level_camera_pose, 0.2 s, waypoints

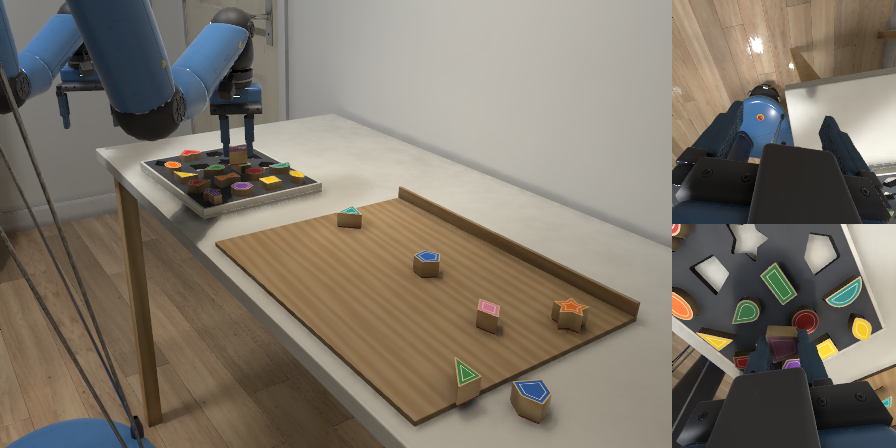R -182 380 1205, 0 100 0, 99 0 16, 33. L -544 394 1436, 0 100 0, 97 0 23, 94. Base. Camera 462, 1 41 91, 100 -2 0
R455595551500600500599500516033 L364598609500600500597500523094 B500500500

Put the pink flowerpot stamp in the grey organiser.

R443595561500600500592500539031
